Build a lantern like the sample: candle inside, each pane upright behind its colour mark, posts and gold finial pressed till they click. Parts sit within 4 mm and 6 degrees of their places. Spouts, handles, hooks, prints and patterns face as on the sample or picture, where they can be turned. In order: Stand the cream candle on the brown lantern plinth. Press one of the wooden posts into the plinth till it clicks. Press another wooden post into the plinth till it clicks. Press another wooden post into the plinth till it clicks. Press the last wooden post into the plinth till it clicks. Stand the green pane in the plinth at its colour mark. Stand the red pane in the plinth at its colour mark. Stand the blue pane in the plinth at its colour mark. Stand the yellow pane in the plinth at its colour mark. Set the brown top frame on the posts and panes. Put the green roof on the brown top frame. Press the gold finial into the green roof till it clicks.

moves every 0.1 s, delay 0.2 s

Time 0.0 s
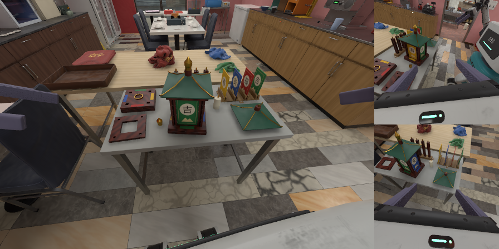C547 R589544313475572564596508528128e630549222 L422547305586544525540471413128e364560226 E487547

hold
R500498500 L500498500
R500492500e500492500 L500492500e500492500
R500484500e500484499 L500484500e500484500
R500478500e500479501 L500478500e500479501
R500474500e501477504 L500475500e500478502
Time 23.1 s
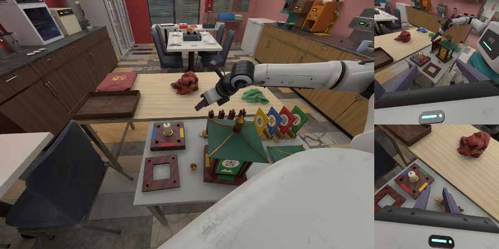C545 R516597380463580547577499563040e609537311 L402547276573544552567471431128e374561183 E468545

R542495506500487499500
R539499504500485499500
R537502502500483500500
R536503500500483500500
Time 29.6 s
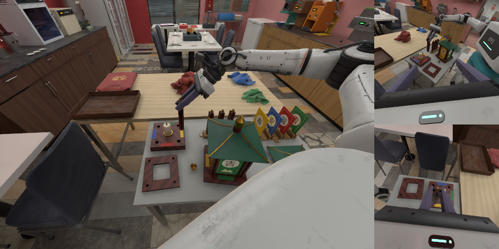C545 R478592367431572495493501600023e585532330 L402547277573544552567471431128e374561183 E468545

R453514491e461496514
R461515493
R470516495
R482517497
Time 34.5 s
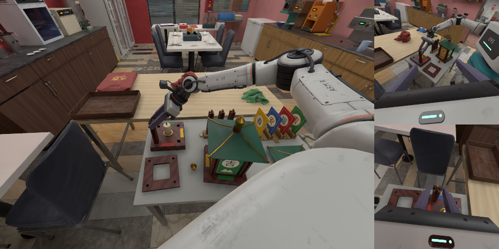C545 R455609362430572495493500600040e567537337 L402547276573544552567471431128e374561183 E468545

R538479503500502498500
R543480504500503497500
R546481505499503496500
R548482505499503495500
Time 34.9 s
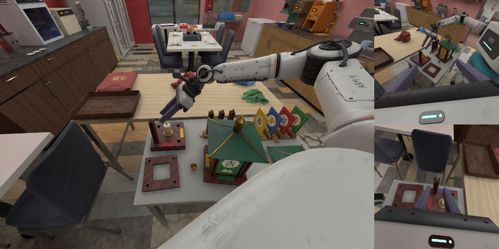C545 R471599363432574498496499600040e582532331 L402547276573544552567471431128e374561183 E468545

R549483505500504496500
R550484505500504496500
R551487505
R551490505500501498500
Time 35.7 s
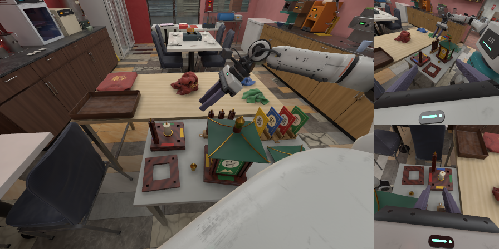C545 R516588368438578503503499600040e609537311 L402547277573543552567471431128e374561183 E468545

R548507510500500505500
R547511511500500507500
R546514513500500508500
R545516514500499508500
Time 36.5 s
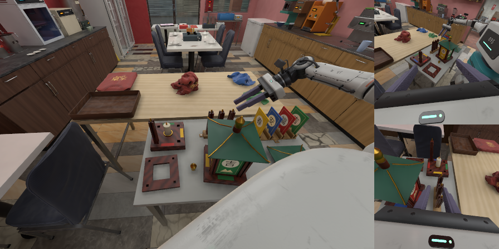C545 R556598379423564499499501600040e613541306 L402547277573544552567471431128e374561183 E468545

R509519512
R499515507501498500500
R496510503
R496505501500500500500
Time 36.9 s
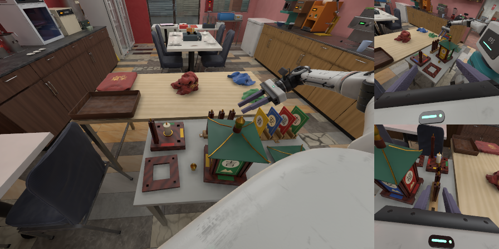C545 R562606384421561495494500600040e605541315 L402547276573544552567471431128e374561183 E468545

R498502501
hold
R500500500
hold
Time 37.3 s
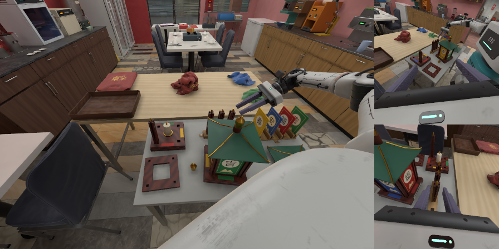C545 R560608384421561495494500600040e603542317 L402547276573544552567471431128e374561183 E468545

R500500500
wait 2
R498502500
R494505499
R489509499
R485512499
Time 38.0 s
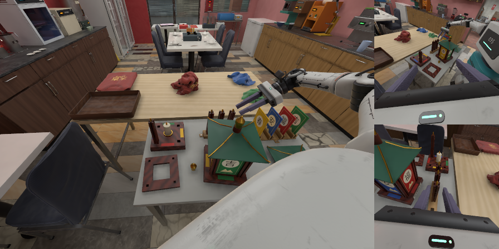C545 R560609384421561495494500600040e603542317 L402547277573544552567471431128e374561183 E468545

R482514499
R482514499
R487511499
R492506499
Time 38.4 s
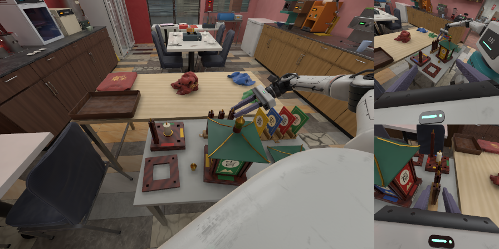C545 R552614384421561495494500600040e602543318 L402547277573544552567471431128e374561183 E468545

R496503500
hold
hold
hold
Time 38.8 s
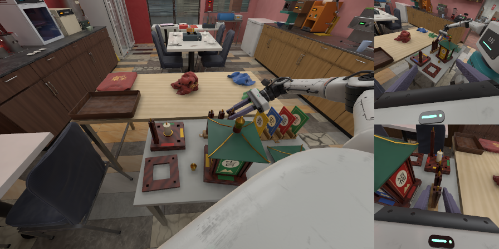C545 R549617383421561495494500600040e602543319 L402547277573544552567471431128e374561183 E468545

R500500500500500500460
hold
hold
hold
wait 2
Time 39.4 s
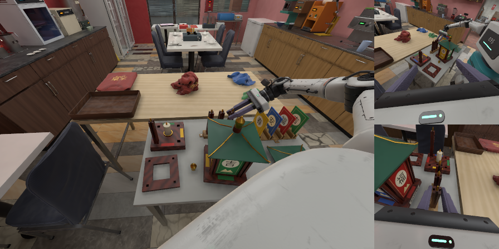C545 R549617383421561495494500600024e602543319 L402547276573544552567471431128e374561183 E468545

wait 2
R500496500
R500491500
R501484501
R501479504500499500500
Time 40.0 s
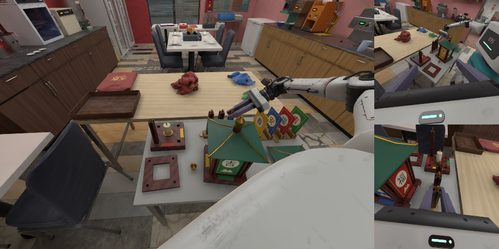C545 R549616383421561495494500600023e602543318 L402547276573544552567471431128e374561183 E468545

R501476512500498500500
R499478521500498500500
R492485526500498500500
R481491528500498500500
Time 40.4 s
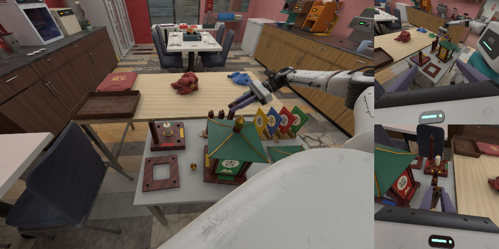C545 R550605389422562493492500600023e599542321 L402547277573544552567471431128e374561183 E468545

R467497524
R456501519
R452502516
R450502514
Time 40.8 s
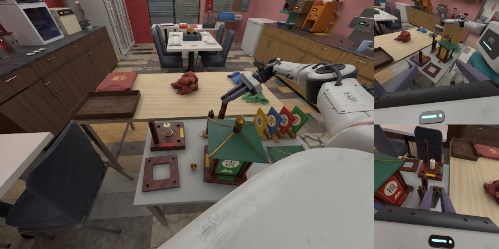C545 R539603398422562491489500599023e585544330 L402547276573544552567471431128e374561183 E468545

R449501511
R448499508e475497509
R448496504e478494508
R448494501500500500500e481493505 Le500500500
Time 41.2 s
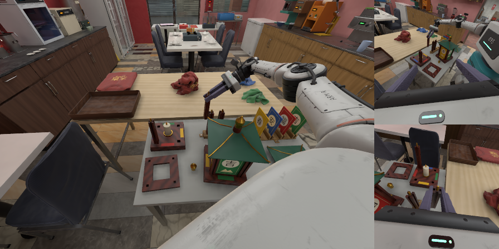C545 R513604404422562492490500599023e570545336 L402547276573544552567471431128e374561183 E468545

R449493497500499500500e482492504
R449491496
R448490495501499501500
R448492494
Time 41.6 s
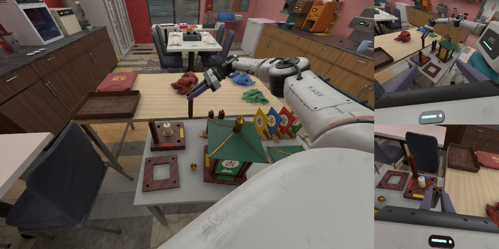C545 R490601403422562491488501599023e561542338 L402548276573544552567471431128e374561183 E468545

R449494492
R450496489500501500500
R451500486500502500500
R454503484500502500500
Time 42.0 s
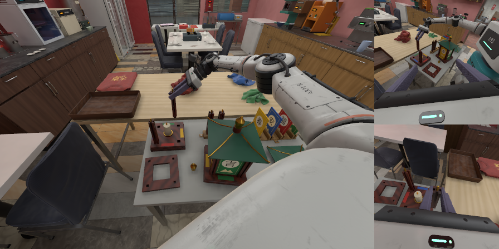C545 R467598399422562491488500599023e551540339 L402548277573544552567471431128e374561183 E468545

R462508485500503501500e488496500 Le500501500
R471512488e490500500
R483513493500501500500
R492513497500501500500
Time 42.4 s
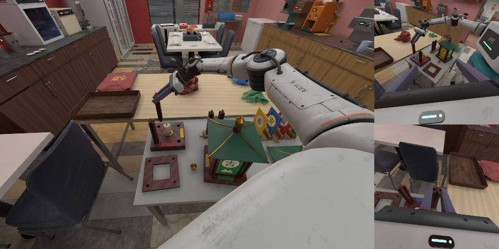C545 R451601393421561493491500600023e547539339 L402548277573544552567471431128e374561183 E468545

R497511499
R500507499
hold
hold
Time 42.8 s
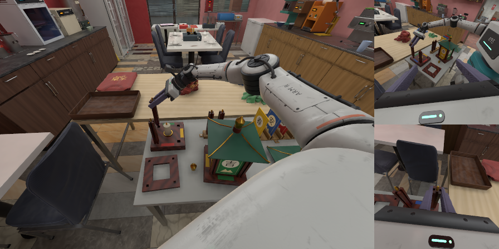C545 R447606391421561494492500600023e544542339 L402548276573544552567471431128e374561183 E468545

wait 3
R500502500
R500505500
R500509499
R501512500
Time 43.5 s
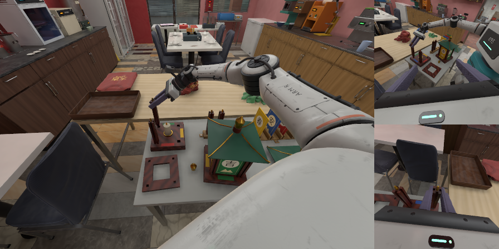C545 R447607391421561494492500600023e544543339 L402548276573544552567471431128e374561183 E468545

R501513500
R500514499500500499500
R499514500
R500513500
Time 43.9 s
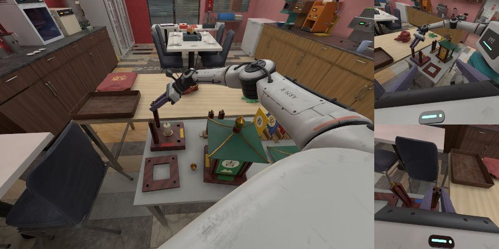C545 R447612391421561494493500600023e543546338 L402548276573544552567471431128e374561183 E468545

R500515500
R500517500
hold
R500518500
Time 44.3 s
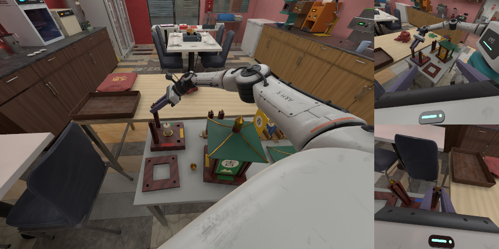C545 R447614392421561494493500600023e541548339 L402548277573544553567471431128e374561184 E468545

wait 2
R500513500
R500508500
R500503500
R500499500
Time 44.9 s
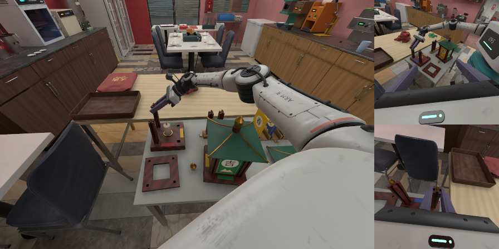C545 R447614392421561494492500600023e542548339 L402548277573544553567471431128e374561183 E468545

R500498500
hold
R500497500
hold
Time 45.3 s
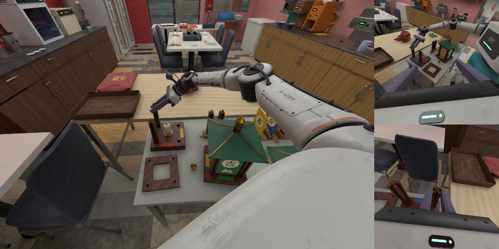C545 R447614391421561494492500600023e543547338 L402548276573544552567471431128e374561183 E468545

R500498500500500499517
hold
R500499500
hold
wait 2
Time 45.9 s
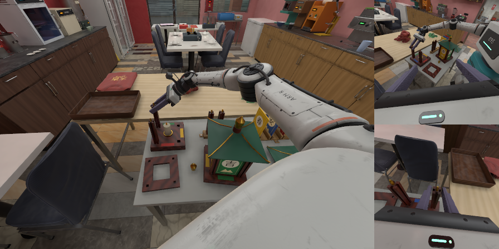C545 R447613391421561494493500600040e543547338 L402548277573544552567471431128e374561183 E468545

hold
hold
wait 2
R503499500
R506496500
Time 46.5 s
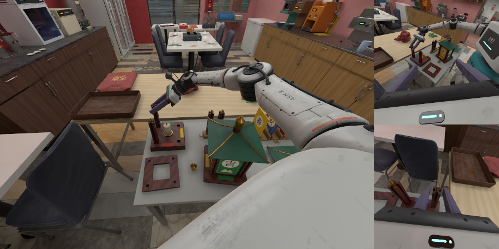C545 R447613391421562494493500600040e543547338 L402548276573544552567471431128e374561183 E468545

R512491501
R518487502
R525484502
R531484501e529485500
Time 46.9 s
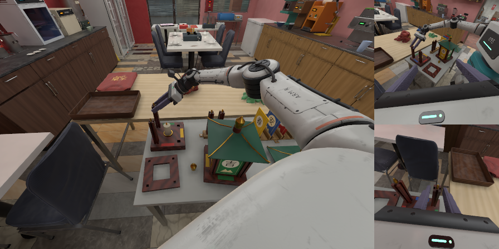C545 R452610392421562494493500600040e548543339 L402548276573544552567471431128e374561183 E468545

R538484501e532485497
R542485500e534488496
R546487499500500501500e537491494
R548487498
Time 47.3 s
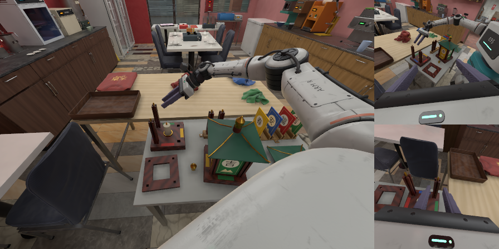C545 R466603392421562495493500600040e559538338 L402547276573544552567471431128e374560183 E468545

R549487497499500501500
R548486496499499501500
R548487496500499501500
R548489495500500501500
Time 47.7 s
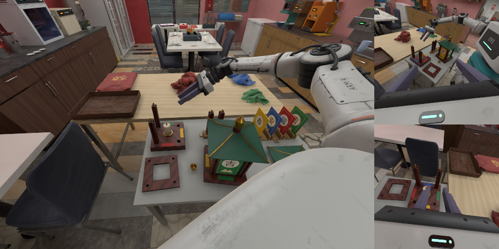C545 R490596391420560495493500600040e580534332 L402548277573544552567471431128e374561183 E468545

R548493494499500501500
R549497494499500501500
R549500494
R550501494
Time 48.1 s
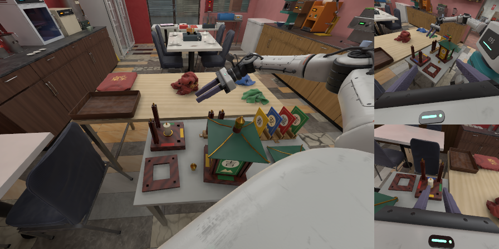C545 R509593389419559495493500600040e591535327 L402548276573544552567471431128e374561183 E468545

R550503495
R548506495500500501500
R544511494
R540517494
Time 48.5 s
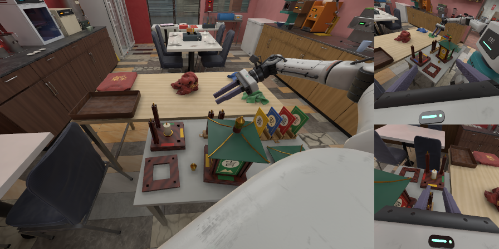C545 R534594386419558495494500600040e603538318 L402548276573544552567471431128e374561183 E468545

R530523494
R519525495500500500500
R507521497
R499515499500500500500
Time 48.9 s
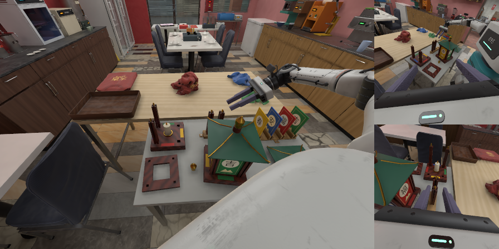C545 R547602384418558495494500600040e605540316 L402548277573544552567471431128e374561183 E468545

R495509499
R495505499
R497502500
hold
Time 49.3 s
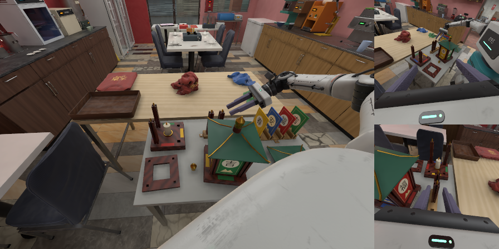C545 R547608383418557495494500600040e604542317 L402548276573544552567471431128e374561183 E468545

hold
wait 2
R497502500
R494505499
R489509498
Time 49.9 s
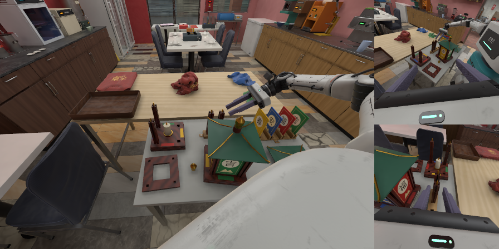C545 R546609383418557495494500600040e604542317 L402548277573544552567471431128e374561183 E468545

R485512499
R481513499
R481513499
R486509499
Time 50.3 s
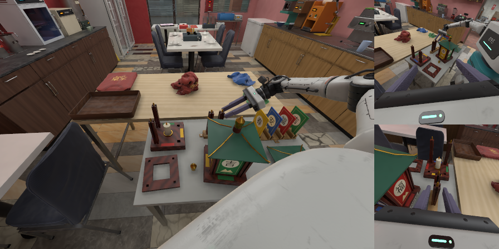C545 R541613383418557495494500600040e603542318 L402548277573544552567471431128e374561183 E468545

R491506500
R496503500
hold
hold
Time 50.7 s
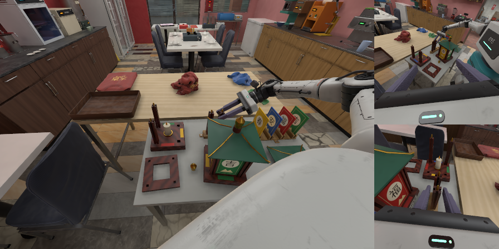C545 R535617382418557495494500600040e601544320 L402548276573544552567471431128e374561183 E468545

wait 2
R500500500499500500460
hold
R500500500500500500500
hold
